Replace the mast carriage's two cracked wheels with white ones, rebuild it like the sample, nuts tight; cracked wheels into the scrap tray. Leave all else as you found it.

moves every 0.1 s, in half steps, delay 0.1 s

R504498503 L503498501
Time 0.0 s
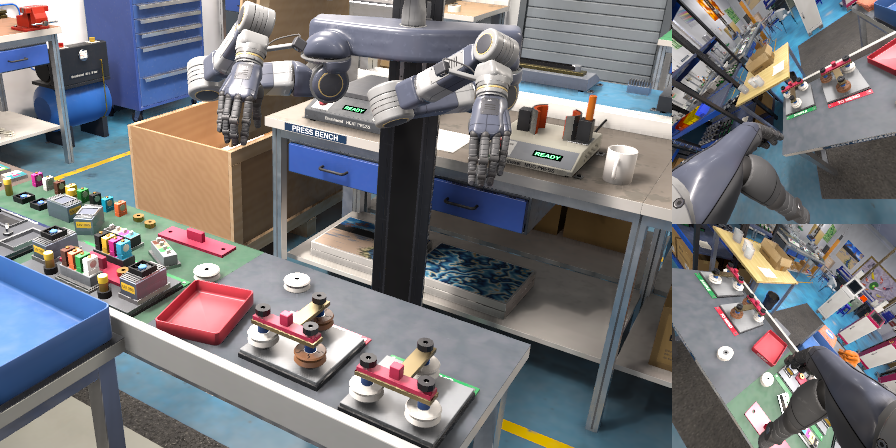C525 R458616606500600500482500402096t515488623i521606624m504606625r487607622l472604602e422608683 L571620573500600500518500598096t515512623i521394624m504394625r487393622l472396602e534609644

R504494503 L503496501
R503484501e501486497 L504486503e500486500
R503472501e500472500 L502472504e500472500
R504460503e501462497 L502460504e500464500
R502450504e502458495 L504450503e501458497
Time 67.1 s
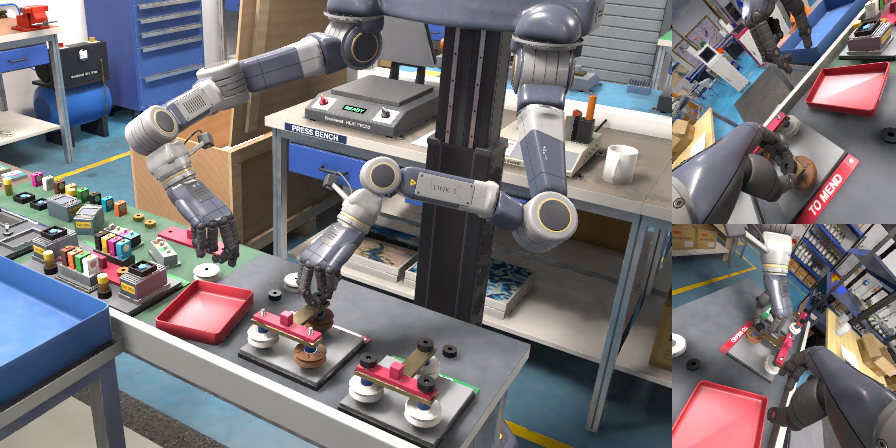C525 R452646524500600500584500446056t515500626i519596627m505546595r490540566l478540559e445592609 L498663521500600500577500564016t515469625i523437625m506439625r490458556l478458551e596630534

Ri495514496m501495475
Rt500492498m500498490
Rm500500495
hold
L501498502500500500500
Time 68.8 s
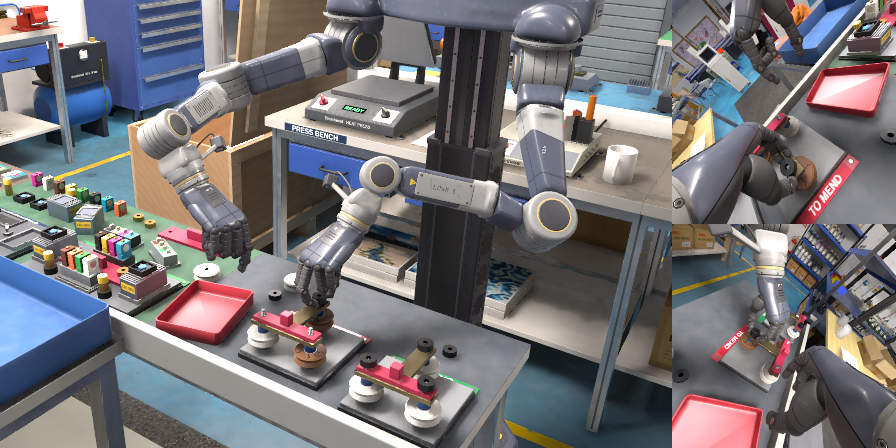C525 R458646520500600500584500446030t515515625i515575626m506544575r490540566l478540559e447593606 L498663521500600500577500564031t514476625i523430626m506431625r490458557l478459551e596630534

Rt500509500i500495500 L501500497r500500503l501502504
Rt500501499i500495499m500500499 L499498479r500500502l500501505
Rt501510498i501484497m500500497r500500498l501500498 L496498467t501500500r500500502
Rt500501500i500498500m500499500r499500500l501499500 L494498490l500499503
Rt501512498i501492498m500500499r500500499l501500499 L492498521t500497500r500500502
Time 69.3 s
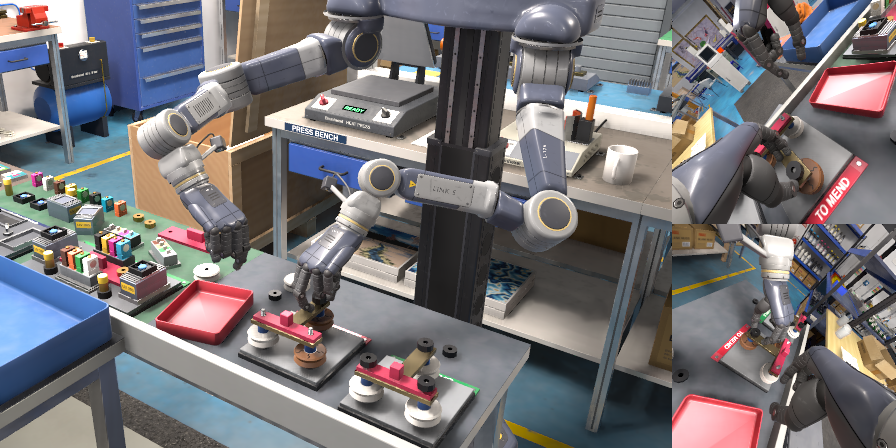C525 R458646520500600500584500446011t515527623i516561624m506544573r490540565l479539558e447593606 L497663517500600500577500564036t514480625i524429626m506429626r490459563l478461559e595628533

Rt500498501i499507502m500500502r500500501l500500501 L481498531r500500502l501500501
Ri499505501l500500501 L467498523t504496500
Rt499495501m500500501 L464498503t505493499r500500502
L468500482t504490499r500501501
L484500467t501490498
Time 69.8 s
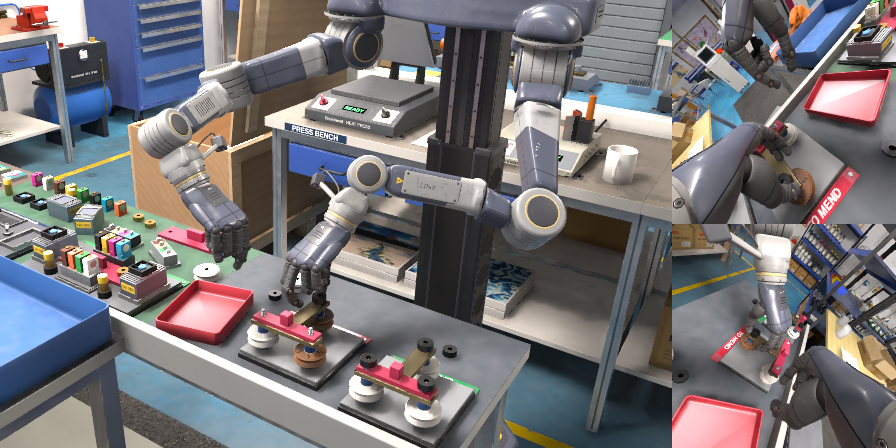C525 R458646520500600500584500446015t515526624i515567625m506544574r490540566l479539560e447593606 L491663521500600501577500564037t517482625i524429626m506429626r490459566l479461560e588627532

L504498462t499492499e503486486
R506498501 L525498468t497496499
L539500483t496499500
L538500504t496502500
L533500522t496506501
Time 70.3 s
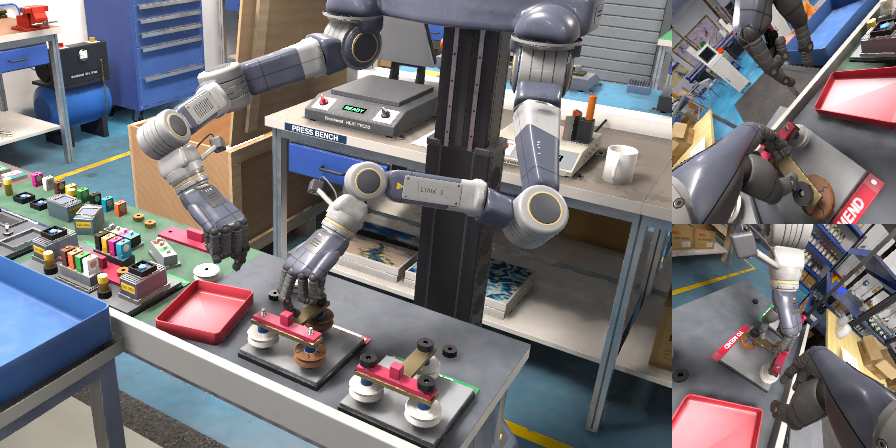C525 R458646520500600500584500446015t515526624i515568625m506544574r490540566l479539560e447593606 L495663514499600500577500564024t515468623i524429626m506429626r490460566l479461560e593627531

L517500534t498508501
L499500540t500509502
L480500536t503508502
L467500526t507505502
L462500503t509500501
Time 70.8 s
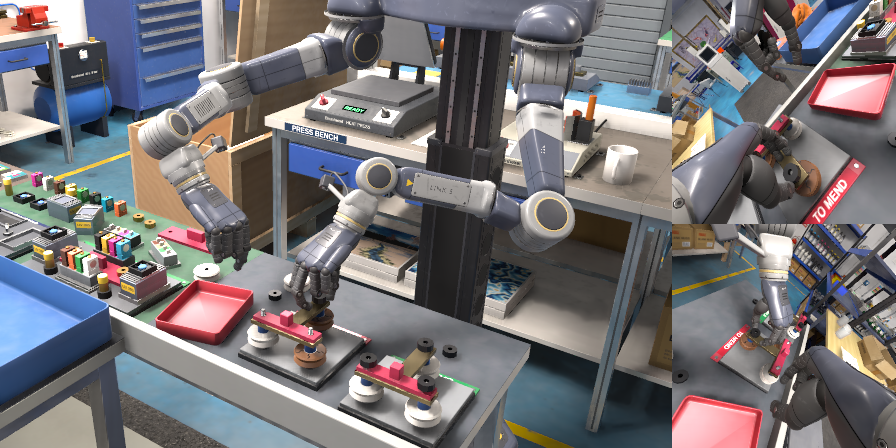C525 R458646520500600500584500446015t515526624i515568625m506544574r490540566l479539560e447593606 L494663521500600500577500564039t510484625i524429626m506429626r490460566l479461560e592628533

L466500484t508495500
L483498468t504492499e486482485
L503498463t501490499
L524498466t496491498
L537500477t493495499
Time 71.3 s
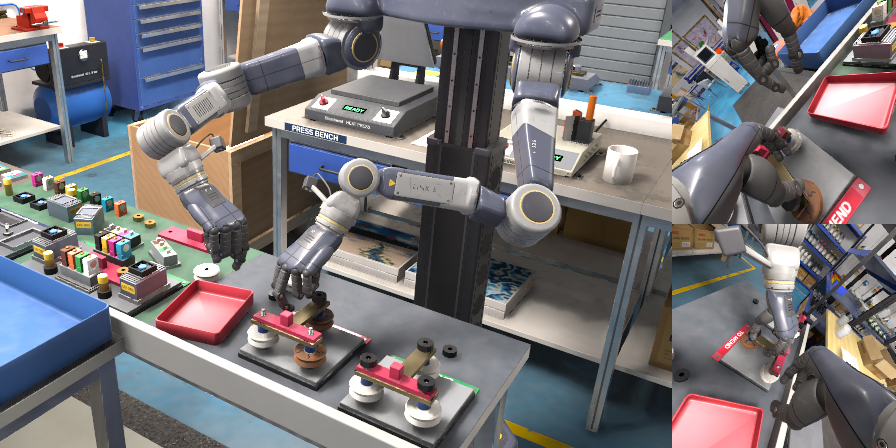C525 R458646520501600500584500446015t515526624i515568625m506544574r490540566l479539560e447593606 L490663516500600501577500564031t525475624i524429626m506429626r490460566l479461560e589626531

L544502498t491502500
L540504522t491507501
L507504545t493512502
L478502559t497513502
L489502561t503511502e484504505
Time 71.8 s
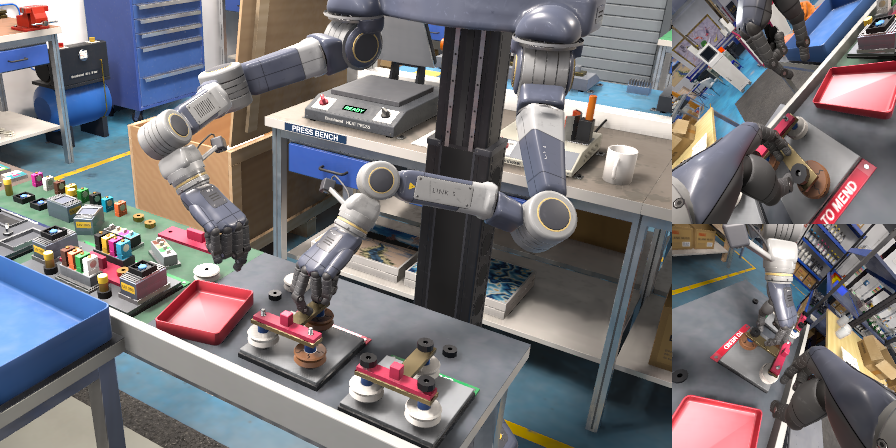C525 R459646519500600500584500446015t515526624i515568625m506544574r490540566l479539560e447593606 L496663519500600500577500564033t502478623i524429626m506429626r490460566l479461560e593629533

L516502551t511504502
L542500499t507499501
L547498459t504496501
L517500449t502496500
L479500463m500502499
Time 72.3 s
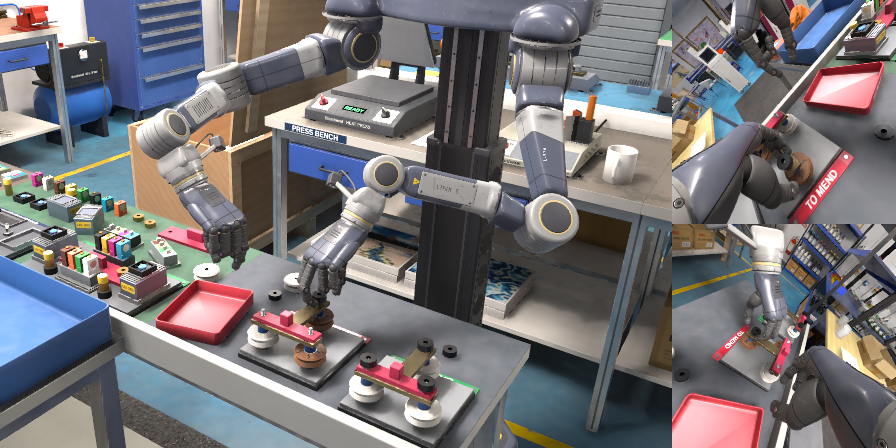C525 R458646520501600500584500446015t515526624i515568625m506544574r490540566l479539560e446593606 L501663520499600500577500564037t515479625i525427626m506428626r490460566l479461560e599631535

L455498504e456478483
L459498540
L489498554t503497500
L522498543t506493500
L546500497t502497500
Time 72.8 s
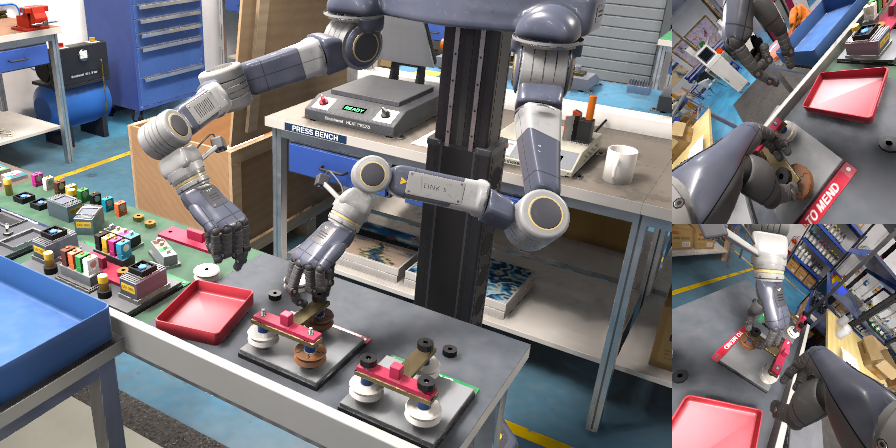C525 R458646520500600500584500446015t515526624i515568625m506544574r490540566l479539560e447593606 L496663526500600500577500564033t515478625i524429626m506430625r490460566l479461560e594630535

L552500458500500500500t500499500e547502499
L538500462
L518500484i498505499
hold
Li499505499
